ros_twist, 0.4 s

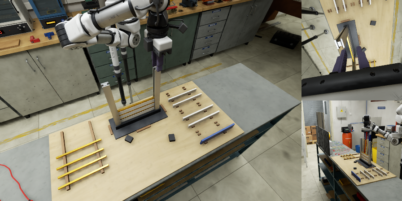R 593 171 352, 0 0 -100, 87 50 0, 26. Base. Camera 1069 180 695, -66 -5 -75, -6 100 -2

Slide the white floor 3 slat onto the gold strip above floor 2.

twist: {linear: {x: -0.018, y: 0.209, z: -0.075}, angular: {x: 0.00, y: 0.00, z: 0.00}}
gripper: {position: 0.026}
cmd_vel: {linear: {x: 0.000, y: 0.000}, angular: {z: 0.000}}
